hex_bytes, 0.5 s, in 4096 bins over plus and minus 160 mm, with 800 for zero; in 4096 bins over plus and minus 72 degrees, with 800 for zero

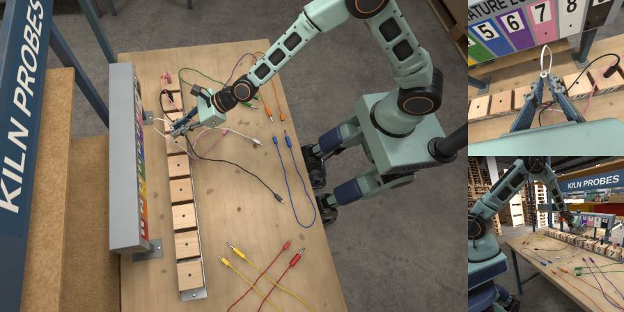R -153 849 478, -76 64 -12, -16 0 99, 16. Base. Camera 1008, 4 91 41, 100 -4 0

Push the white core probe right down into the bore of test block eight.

79A7FD862800800800FFD800800800
